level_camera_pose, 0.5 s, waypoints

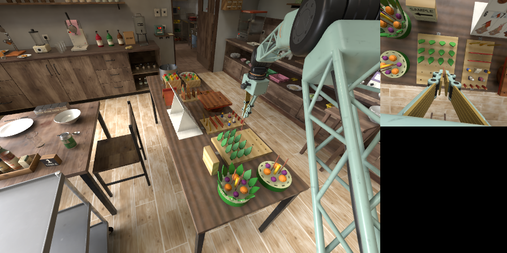R 350 563 794, 1 100 1, -28 -1 96, 5. Base. Camera 788, 0 64 77, 100 0 0
R587641448501600501472499596005 B500500500

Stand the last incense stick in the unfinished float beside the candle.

R589628417501600501484500599006
